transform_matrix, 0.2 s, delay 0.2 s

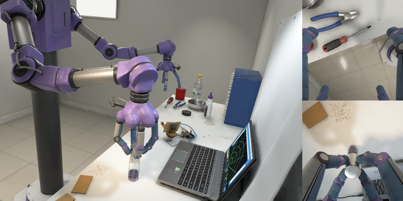R 580 -600 872, 0 0 -100, 97 22 0, 31, tips 0 -25 179, 25 0 179, 0 26 178, -25 0 179. L 736 258 892, 0 0 -100, 0 -100 0, 195, tips 0 110 179, 110 0 179, 0 -110 179, -110 0 179. Camera 592 -1235 1270, 4 95 -32, 100 -1 9
right matrix: -0.224 0.975 0.001 0.580 0.975 0.224 0.001 -0.600 0.001 0.001 -1.000 0.872; gripper: 0.031; thumb: 0.000 -0.025 0.179; index: 0.025 0.000 0.179; middle: 0.000 0.026 0.178; ring: -0.025 0.000 0.179
left matrix: 1.000 0.000 0.001 0.736 0.000 -1.000 0.000 0.258 0.001 0.000 -1.000 0.892; gripper: 0.195; thumb: 0.000 0.110 0.179; index: 0.110 0.000 0.179; middle: 0.000 -0.110 0.179; ring: -0.110 0.000 0.179

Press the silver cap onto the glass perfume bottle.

right matrix: -0.223 0.975 0.000 0.580 0.975 0.223 0.001 -0.600 0.001 0.001 -1.000 0.872; gripper: 0.045; thumb: 0.000 -0.033 0.179; index: 0.033 0.000 0.179; middle: 0.000 0.033 0.179; ring: -0.034 0.000 0.179
left matrix: 1.000 0.000 0.000 0.736 0.000 -1.000 0.000 0.258 0.000 0.000 -1.000 0.892
